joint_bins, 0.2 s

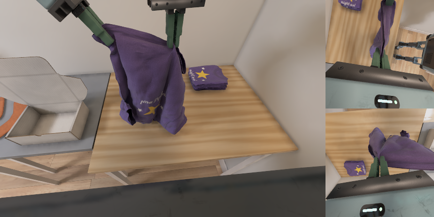R joints 140 17 -91 78 -65 102 -127, 498 -62 400, 0 1 -100, -18 98 1, 5. L joints 152 35 -110 90 -39 71 -42, 496 96 415, 1 -50 -87, -100 0 -1, 3. Torso joints 445. Base. Head -5 52. Camera 167 -7 551, 61 -5 -79, -9 -100 0

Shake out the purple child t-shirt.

128 128 128 128 128 128 128 16 128 128 128 128 128 128 128 0 128 128 128 128 128 128
